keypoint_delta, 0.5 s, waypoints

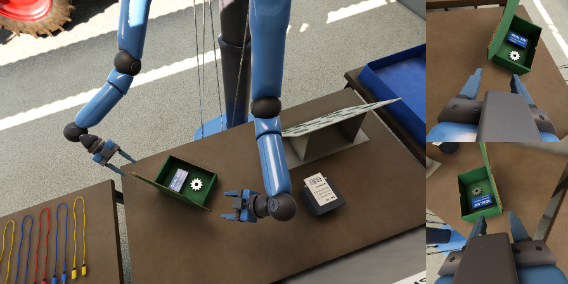R -428 729 271, 63 67 -40, -54 0 -84, 52. L -31 739 117, -69 71 14, 16 -4 99, 65. Base. Camera 1717, -10 89 45, 99 11 0

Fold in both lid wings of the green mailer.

R499500500501501500501501500 L473495481502491514483486518 B500500500
